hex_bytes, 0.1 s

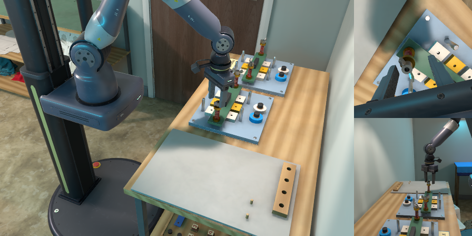R 144 623 899, 0 100 0, -50 0 87, 54. Base. Camera 1531, 0 62 79, 100 -1 0

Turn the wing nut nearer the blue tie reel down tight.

89383C7FD80680F743830800800800
